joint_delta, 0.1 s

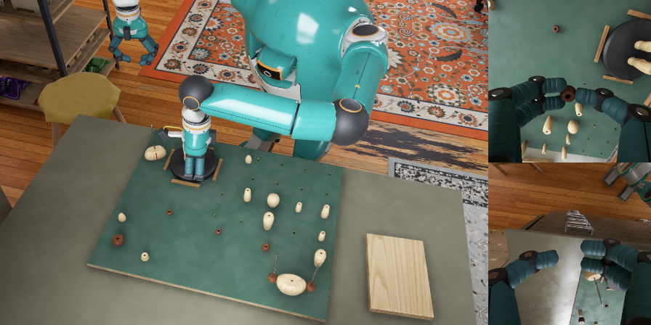R joints 116 91 -76 122 108 -90 -72, 422 -269 192, 0 0 -100, -64 77 0, 24, tips 0 -21 130, 12 20 130, -12 20 131. L joints 113 54 -72 91 -85 92 -79, 551 114 153, 2 -1 -100, -77 -63 -2, 9, tips 0 14 129, 12 -11 131, -12 -12 131. Torso joints 389. Base. Camera 1025 646 990, -51 -42 -75, -68 73 5

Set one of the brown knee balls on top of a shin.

R500500500500500500500501t500499500i500500500m500500500 L523484516547519520482491t500496498i500503499m500504498
